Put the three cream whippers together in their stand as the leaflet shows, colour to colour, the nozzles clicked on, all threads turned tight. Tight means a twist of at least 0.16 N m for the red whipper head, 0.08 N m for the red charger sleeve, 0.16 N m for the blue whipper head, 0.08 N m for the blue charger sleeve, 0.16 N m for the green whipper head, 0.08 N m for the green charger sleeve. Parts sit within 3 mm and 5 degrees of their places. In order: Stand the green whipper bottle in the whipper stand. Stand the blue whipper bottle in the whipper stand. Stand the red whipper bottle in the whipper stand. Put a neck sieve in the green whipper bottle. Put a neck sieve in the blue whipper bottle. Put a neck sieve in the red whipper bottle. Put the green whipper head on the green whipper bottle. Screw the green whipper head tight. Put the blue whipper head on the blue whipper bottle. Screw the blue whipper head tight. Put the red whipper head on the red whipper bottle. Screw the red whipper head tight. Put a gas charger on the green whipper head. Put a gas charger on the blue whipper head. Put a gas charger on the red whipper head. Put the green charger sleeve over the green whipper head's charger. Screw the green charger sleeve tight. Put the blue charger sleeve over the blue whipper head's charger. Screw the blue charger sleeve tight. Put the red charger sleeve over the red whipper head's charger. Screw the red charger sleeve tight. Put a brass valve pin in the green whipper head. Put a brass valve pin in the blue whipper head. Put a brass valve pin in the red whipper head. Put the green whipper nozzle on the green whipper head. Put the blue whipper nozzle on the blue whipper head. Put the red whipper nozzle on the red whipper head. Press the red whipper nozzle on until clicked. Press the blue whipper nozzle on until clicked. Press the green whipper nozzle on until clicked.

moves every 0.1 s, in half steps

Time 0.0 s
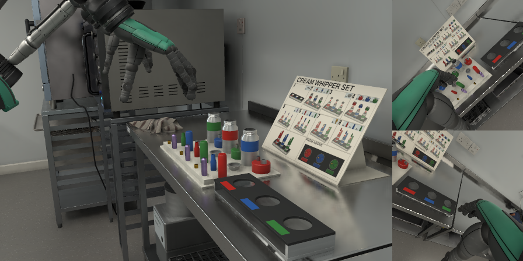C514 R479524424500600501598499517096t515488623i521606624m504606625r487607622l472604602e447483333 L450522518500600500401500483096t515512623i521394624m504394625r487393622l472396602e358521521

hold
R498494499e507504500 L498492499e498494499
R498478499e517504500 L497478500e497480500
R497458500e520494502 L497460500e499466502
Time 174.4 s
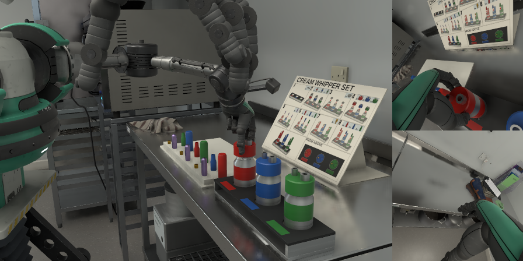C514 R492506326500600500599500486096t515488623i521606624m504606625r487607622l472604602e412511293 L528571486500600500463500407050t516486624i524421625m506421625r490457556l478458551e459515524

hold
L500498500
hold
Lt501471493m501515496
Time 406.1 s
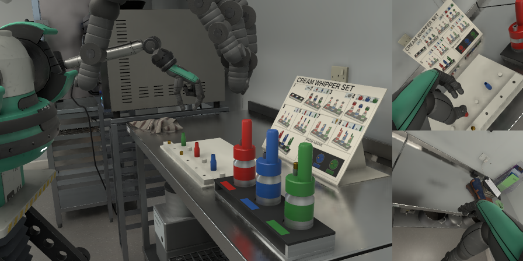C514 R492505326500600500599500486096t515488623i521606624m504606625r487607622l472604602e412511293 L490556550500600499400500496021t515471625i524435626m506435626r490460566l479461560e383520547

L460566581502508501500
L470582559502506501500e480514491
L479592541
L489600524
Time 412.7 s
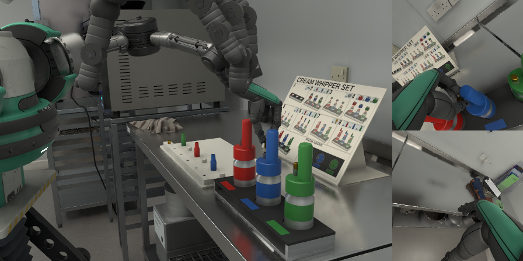C514 R492505326500600500599500486096t515488623i521606624m504606625r487607622l472604602e412511293 L537559462501600500410501457001t515462624i525446626m505444625r490457556l478458551e461499519

L500508500
L500512500
L500512500
L498514499t499489496i498506497m500507496
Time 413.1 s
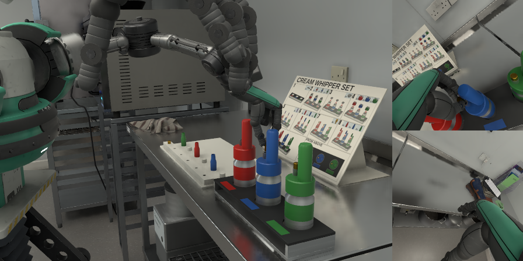C514 R492505326500600500599500486096t515488623i521606624m504606625r487607622l472604602e412511293 L537561462501600500410501457001t515462624i525446626m505444625r490457556l478458551e462500519

L498512499
L498512499503498499500
L500512500
L500512500500500500500
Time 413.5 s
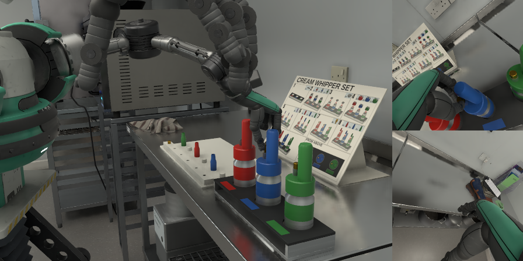C514 R492505326500600500599500486096t515488623i521606624m504606625r487607622l472604602e412511293 L536563462502600502410502457001t515462624i524447625m505444625r490457556l478458551e462501518

L500512500
L500508500
L500500500
hold
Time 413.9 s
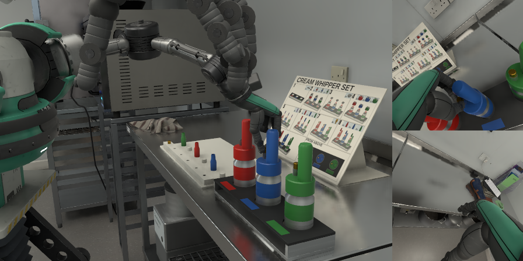C514 R492505326500600500599500486096t515488623i521606624m504606625r487607622l472604602e412511293 L536564462502600501410502457001t515462624i524447625m505444625r490457556l478458551e462501519

hold
hold
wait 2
Lm500506497
Lt500495499i499502500m500503499
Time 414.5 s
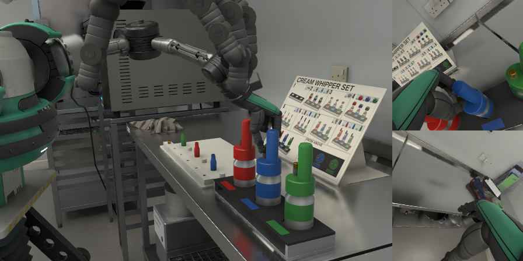C514 R492505326500600500599500486096t515488623i521606624m504606625r487607622l472604602e412511293 L536564462501600501410502457001t514462624i524447625m505444625r490457556l478458551e462501519

Lt500501500i500499500m500499500
hold
Lt500501500i500498500m500498500
Lt500502500i500498500m500498500
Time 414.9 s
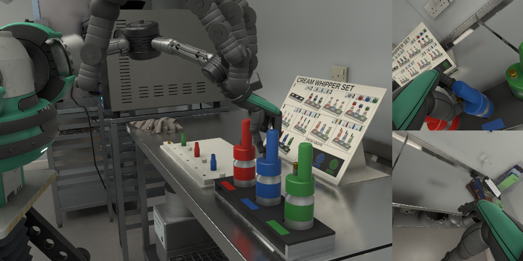C514 R492505326500600500599500486096t515488623i521606624m504606625r487607622l472604602e412511293 L536565462501600501410502457006t514464624i524445625m505442625r490457556l478458551e462501519

L499494502t500503500i500497500m500496500
L499472502t500508500i500490500m500492500r500501502l500501501
L497442505t501506500i500492500m501494500r500502506l501502505
L493414517m501497500r500501505l500502504
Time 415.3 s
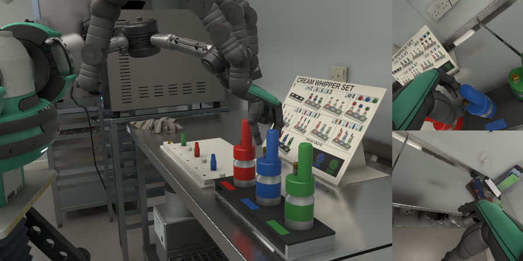C514 R492506326500600500599500486096t515488623i521606624m504606625r487607622l472604602e412511293 L536557462501600501410502457020t515471624i524436625m506435625r490459559l478460554e462500519

L483402534r500501503l501502506e468466528
L469420563500504500500r500502504e446472552
L458450589500510500500l501501504
L452488603499512502500
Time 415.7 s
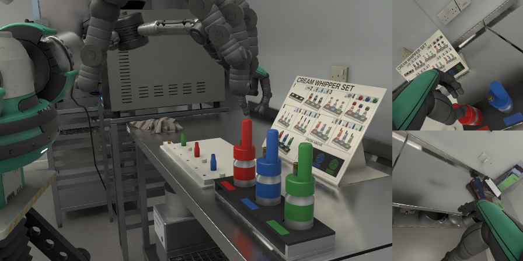C514 R492506325500600500599500486096t515488623i521606624m504606625r487607622l472604602e413512293 L530543476502600501408502461021t515471624i524436625m506435625r490461564l479461559e452495529

L451510605499512502500r500500502
L449528604501510503500
L450532603502510501500r500499501
L450532603502508501500r500499501
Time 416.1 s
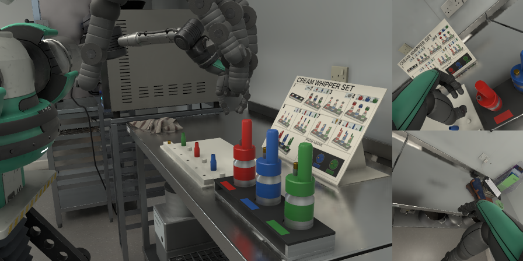C514 R492505326500600500599500486096t515488623i521606624m504606625r487607622l472604602e413511293 L520549497501600500405501468021t515471624i524436625m506435625r490460565l479461559e433503543

L450532603500508500500
L450532603500510500500
L449534604499510502500
L450532603499510502500
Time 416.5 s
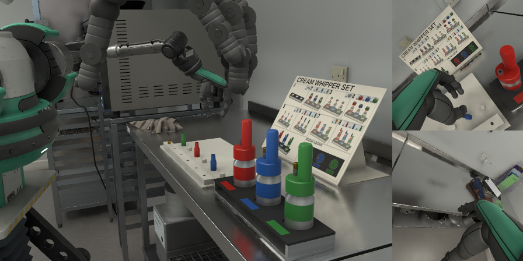C514 R492505326500600500599500486096t515488623i521606624m504606625r487607622l472604602e413511293 L509555517501600500403501474021t515471624i524436625m506435625r490460566l479461559e411511550

L452534603500508500500
L452532603502510501500
L450532603502510501500e421532490
L450530603500510500500e432532487
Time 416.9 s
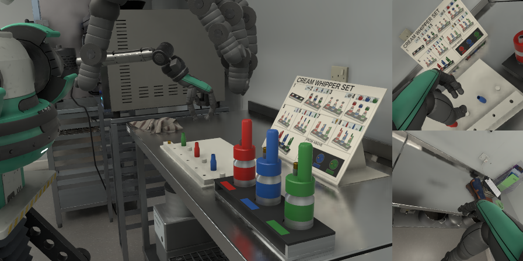C514 R492506326500600500599500486096t515488623i521606624m504606625r487607622l472604602e413512293 L500562538501600500402501481021t515471624i524436625m506435625r490460566l479461559e393517549

L450532603500508500500e437530486
L451532605500510500500
L449536604501510503500
L450532603499510502500
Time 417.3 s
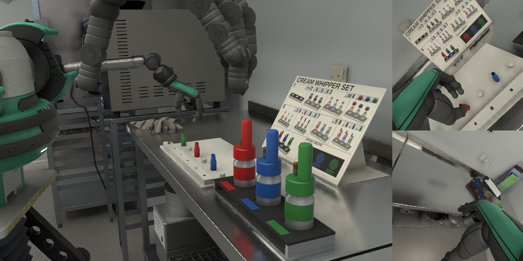C514 R492505326500600500599500486096t515488623i521606624m504606625r487607622l472604602e412511293 L490568559500600500401500487021t515471624i524436625m506435625r490460566l479461559e382521547

L451532601500510500500e475512491
L450532603502510501500e488518493
L452534603502510501500
L452532603500510500500
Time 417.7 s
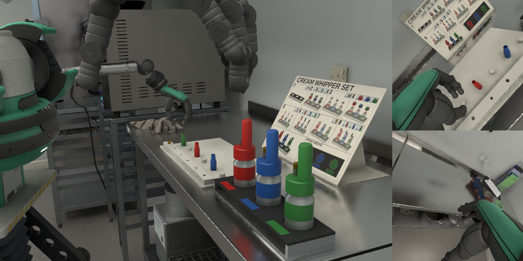C514 R492505326500600500599500486096t515488623i521606624m504606625r487607622l472604602e412511293 L480575580500600500400500493021t515471624i524436625m506435625r490460566l479461559e379524545

L451540601500510500500
L455546594502510501500
L460554583502508501500
L473554556
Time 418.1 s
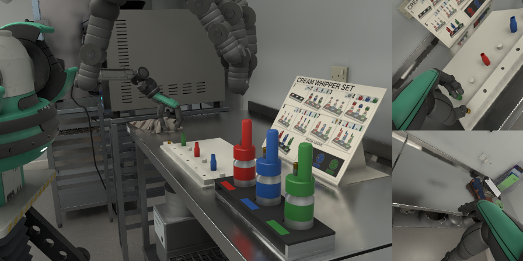C514 R492505326500600500599500486096t515488623i521606624m504606625r487607622l472604602e412511293 L471585598500600499400500499021t515471624i524436625m506435625r490460566l479461559e384524547

L485548531
L494528510
hold
hold
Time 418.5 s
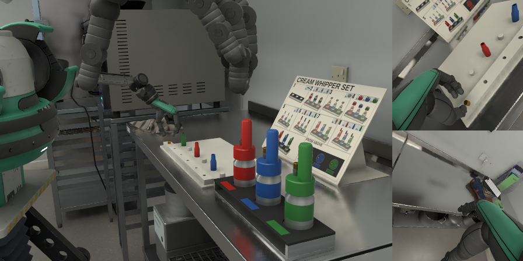C514 R492505326500600500599500486096t515488623i521606624m504606625r487607622l472604602e412511293 L469590600500600500400500499021t515471624i524436625m506435625r490460566l479461559e386524547

hold
L500500500
L500506500
L500516500502502501500e503510499
L501522498e504508500
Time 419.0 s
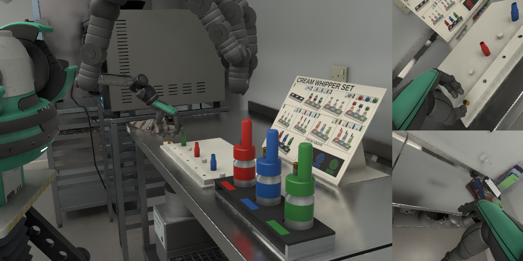C514 R492505326500600500599500486096t515488623i521606624m504606625r487607622l472604602e412511293 L469591600499600500400499500021t515471624i524436625m506435625r490460566l479461559e386525547

L501524498e504506500
L500522500
L498522499
L500516500
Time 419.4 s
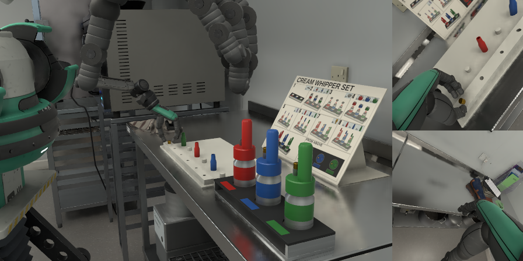C514 R492505326500600500599500486096t515488623i521606624m504606625r487607622l472604602e412511293 L469596600499600501400499500021t515471624i524436625m506435625r490460566l479461559e387526547

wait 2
Li499499500
hold
Lt500497500i499501500m500502500
Lt500495500i500503500m500504500
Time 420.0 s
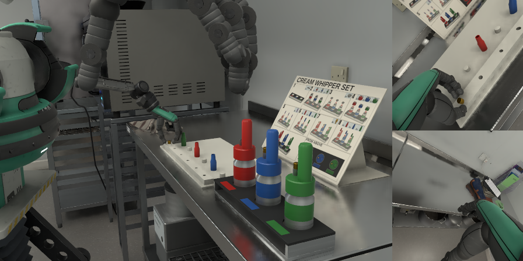C514 R492505326500600500599500486096t515488623i521606624m504606625r487607622l472604602e412511293 L469597600499600501400499500019t515470624i523436625m506436625r490460566l479461559e387526547

Lm500504500
Lt500496500i500504500m500504500
Lt500496500i500504500m500505500
Lt500496500
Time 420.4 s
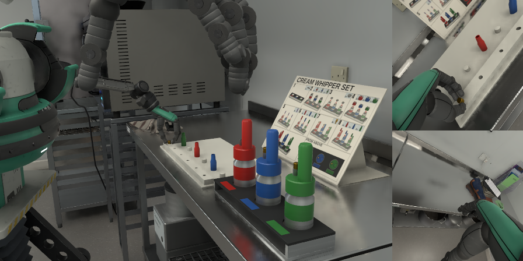C514 R492505326500600500599500486096t515488623i521606624m504606625r487607622l472604602e412511293 L469597600499600501400499500009t515466625i523441625m506442625r490460566l479461559e387526547

Lt500495500i500504500m500505500
Lt500495500i500504500m500505500
Lt500499500m500499500
Li500504500m500499499
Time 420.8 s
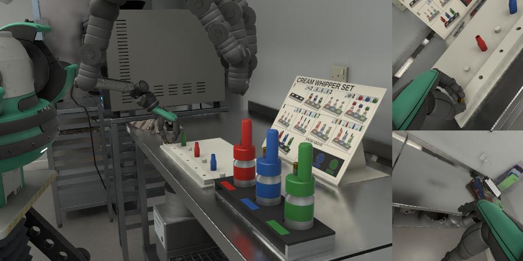C514 R492506326500600500599500486096t515488623i521606624m504606625r487607622l472604602e412511293 L469597600499600501400499500006t515465625i524444625m506443626r490460566l479461559e387526547

L500498500i500504500
L502474497t500493498i500501500m500504499
L506446490t501488496i499502498m500507498r500500498l500499498
L521428462498496499500t501487496i499502498r500500497l501500497
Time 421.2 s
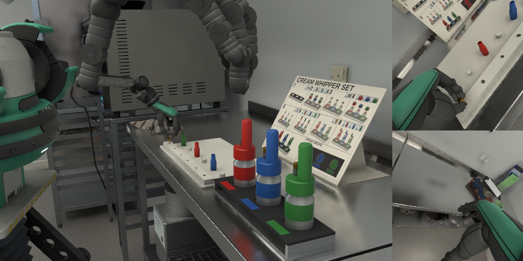C514 R492505326500600500599500486096t515488623i521606624m504606625r487607622l472604602e412511293 L470590599499600501400499500004t516463625i524445625m507444626r490460565l479461558e386525547

L535428433498494499500i499504498m499506498l501500497
L546438409500490500500m499506497r500500497l501499497
L550450402500488500500t500488497i499505498m499507497r500500497l501500497e479498493
L554460399500486500500t500487496i498506498m500508496l500500498
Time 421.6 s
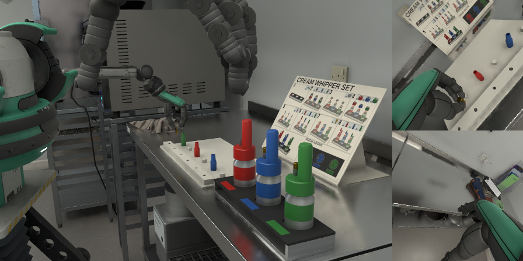C514 R492505326500600500599500486096t515488623i521606624m504606625r487607622l472604602e412511293 L480578580500600501400500493003t516462625i524445625m506444626r490460561l479461555e380524546

L554462399499486497500r500500497l500500498
L553468397498488499500l500500498
L553466397498488499500r500499497l500499498
L554464395498488499500m499508496l500499498e533488511
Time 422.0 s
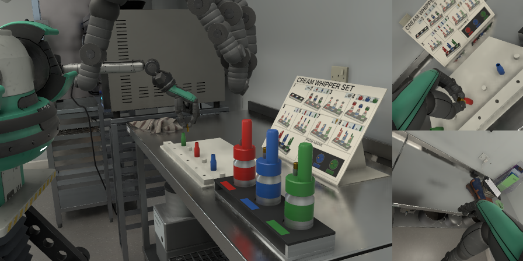C514 R492505326500600500599500486096t515488623i521606624m504606625r487607622l472604602e412511293 L490572560500600500401500484003t516462625i523445625m507444626r490460558l479460552e382521546

L553464397498488499500e537492512
L555464398498488499500t499487495r500499499l500499499e554486514
L555464398500488500500e561480513
L553468397500488500500
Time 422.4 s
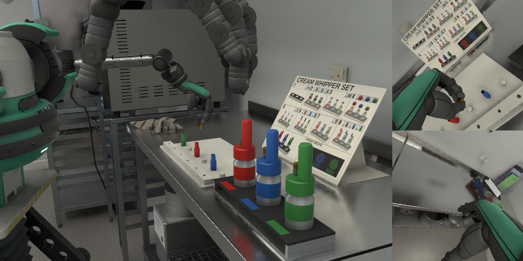C514 R492505326500600500599500486096t515488623i521606624m504606625r487607622l472604602e412511293 L501565539500600500403501477003t516462624i523445625m506444625r490459557l478459551e391518549

L553462397499488497500i499505498r499499499
L553464397498488499500
L553464397500488500500
L553466397500488500500
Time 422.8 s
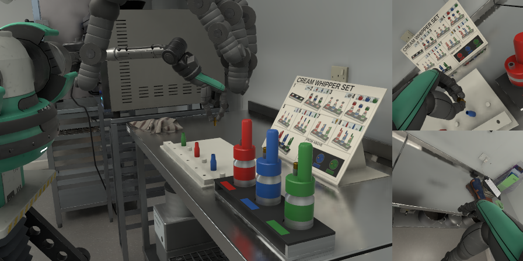C514 R492505326500600500599500486096t515488623i521606624m504606625r487607622l472604602e412511293 L511558518501600501405501469003t516462624i523445625m506444625r490458556l478459551e409512550

L553468397500488500500
L552470398498486499500e606456470
L551476400498486499500
L547490412501488498500
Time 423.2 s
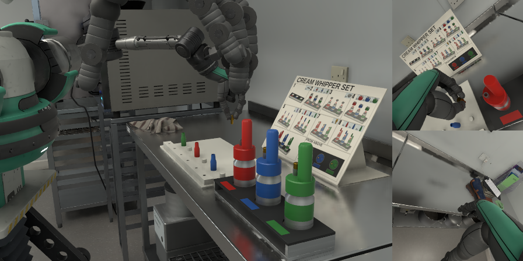C514 R492506326500600500599500486096t515488623i521606624m504606625r487607622l472604602e412511293 L522552498501600500408501460003t516462624i523445625m506444625r490458556l478459551e430504545

L538508427
L523528455500496500500t498487496m499509496r500499499l500499500
L509538480
L500530496
